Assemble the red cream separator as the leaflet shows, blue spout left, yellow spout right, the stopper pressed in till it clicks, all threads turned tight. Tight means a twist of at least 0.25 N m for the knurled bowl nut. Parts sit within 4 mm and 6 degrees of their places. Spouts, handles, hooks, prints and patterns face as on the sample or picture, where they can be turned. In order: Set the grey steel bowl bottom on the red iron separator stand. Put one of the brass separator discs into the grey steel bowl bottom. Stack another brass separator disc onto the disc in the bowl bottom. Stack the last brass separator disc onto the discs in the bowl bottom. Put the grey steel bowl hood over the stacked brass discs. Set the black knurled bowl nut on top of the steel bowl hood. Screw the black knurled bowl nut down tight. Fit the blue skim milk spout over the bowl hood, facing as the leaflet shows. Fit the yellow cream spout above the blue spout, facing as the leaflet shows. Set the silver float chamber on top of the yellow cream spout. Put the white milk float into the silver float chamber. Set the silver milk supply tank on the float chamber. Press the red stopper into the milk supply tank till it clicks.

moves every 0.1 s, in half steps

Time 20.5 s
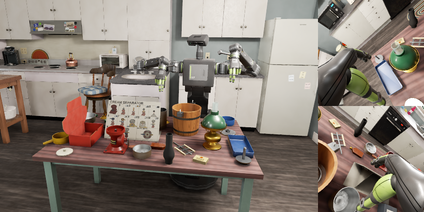C518 R502607692500600500477500403096t515488623i523606624m506606625r490540566l479539559e461575774 L617580645500600500523500597096t515512623i523394624m506394625r490460566l479461560e679574702

B503488476
B503496489
B507498488
B515494475
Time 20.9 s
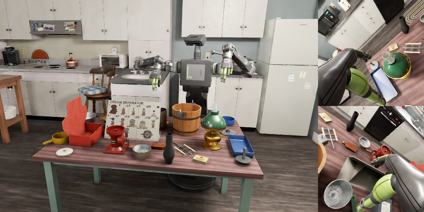C518 R495606697500600500472500404096t515488623i523606624m506606625r490540566l479539559e456575780 L607579643500600499529501596096t515512623i523394624m506394625r490460566l479461560e670574696

B524488458
B532484445
B537481436
B540479431
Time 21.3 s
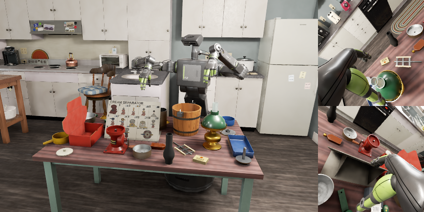C518 R470607702500600501457500410096t515488623i523606624m506606625r490540566l479539559e446575791 L572580632500600500543501590096t515512623i523394624m506394625r490460566l479461560e643574674

B540478430
B537480434
B533482440
B528485450
